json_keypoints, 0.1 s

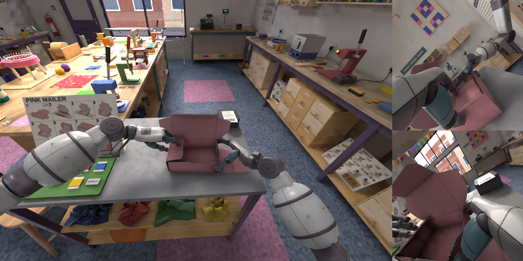R 647 -87 43, 3 91 -42, 100 -3 1, 119, tips 22 -24 145, 31 140 145, 7 140 149. L 654 116 91, 20 -52 -83, 3 85 -53, 29, tips 22 -25 154, 21 -93 155, 9 -54 92. Base. Head 0 42. Camera 196 0 604, 74 0 -67, 0 -100 0
{"right": {"points": [643.5, -195.9, 93.2, 577.6, -84.7, 43.0, 716.5, -88.8, 43.8], "thumb": [21.6, -24.3, 145.1], "index": [30.7, 140.3, 144.5], "middle": [6.9, 139.6, 148.6]}, "left": {"points": [629.5, 178.5, 190.3, 654.5, 136.7, 78.0, 653.2, 95.3, 103.7], "thumb": [21.6, -24.6, 153.8], "index": [21.5, -93.2, 154.9], "middle": [8.6, -54.3, 92.5]}, "base": [0.0, 0.0, 0.000], "head": [0.000, 0.733]}

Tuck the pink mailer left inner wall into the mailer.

{"right": {"points": [644.7, -194.5, 91.4, 577.6, -83.6, 42.2, 716.5, -87.2, 40.8], "thumb": [21.6, -3.7, 151.1], "index": [29.1, 123.3, 149.9], "middle": [5.9, 126.6, 151.1]}, "left": {"points": [625.6, 162.3, 187.5, 654.5, 134.4, 71.8, 653.0, 90.3, 92.4], "thumb": [21.7, -24.9, 153.8], "index": [21.3, -93.3, 155.0], "middle": [8.6, -54.2, 92.0]}, "base": [0.0, 0.1, 0.000]}
